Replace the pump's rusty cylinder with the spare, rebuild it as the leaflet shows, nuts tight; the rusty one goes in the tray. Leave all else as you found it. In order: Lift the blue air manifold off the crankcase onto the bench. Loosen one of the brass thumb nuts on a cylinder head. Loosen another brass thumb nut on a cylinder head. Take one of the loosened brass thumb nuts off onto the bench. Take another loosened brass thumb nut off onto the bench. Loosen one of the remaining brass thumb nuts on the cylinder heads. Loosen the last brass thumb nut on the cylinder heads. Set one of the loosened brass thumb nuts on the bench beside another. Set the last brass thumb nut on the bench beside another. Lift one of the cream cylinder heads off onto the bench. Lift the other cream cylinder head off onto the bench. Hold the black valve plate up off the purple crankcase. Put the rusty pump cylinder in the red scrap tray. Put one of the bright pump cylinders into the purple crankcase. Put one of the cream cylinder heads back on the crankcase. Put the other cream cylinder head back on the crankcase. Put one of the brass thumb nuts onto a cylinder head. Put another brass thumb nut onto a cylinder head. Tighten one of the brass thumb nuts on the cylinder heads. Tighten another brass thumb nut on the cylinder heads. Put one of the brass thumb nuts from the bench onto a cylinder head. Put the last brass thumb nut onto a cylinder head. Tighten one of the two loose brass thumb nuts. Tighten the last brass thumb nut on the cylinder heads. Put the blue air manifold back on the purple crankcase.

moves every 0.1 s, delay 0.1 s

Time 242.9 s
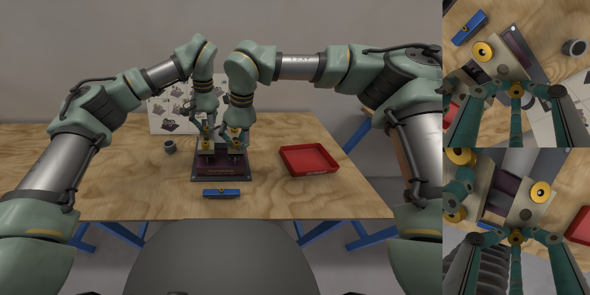C545 R512590339500600501599500489024t500479646i517509646m483509646e578529316 L485590359500600500401500510024t500520646i517490646m483490646e428548322 E500545

R500499499500570500500t500497500i502502500 L500499499501571500500t500503500i502499500m497498500
R500499499500579501500m498501500 L499499499501580500500i502500499m498499500e498488498
R500499498500583501500i502501500m498501500 L499499498500583500500
R500499498500584501500t500499500i502501500m498501500 L500498498500584500500t500501500i501500500
R500499498500585500500i502501500 L500498498500584500500
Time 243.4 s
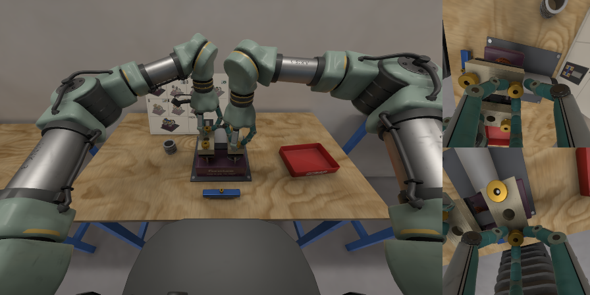C545 R512590339500600501559501420031t500475646i520511646m479511646e578534317 L485590359500600500441500581031t500524646i520488646m480488646e427543321 E500545

R500499499499585500500i502501500m499501500 L500498499500584500500t500501500i502499501m499499501
R499499499500585500500 L500499499500584500500t500501500m498499501
R499499499500585500500 L500499499500585500500e502490498
R500499499500584500500 L500499498500585500500
R500499499500584501500e496522505 L500499498500585500500i501500500
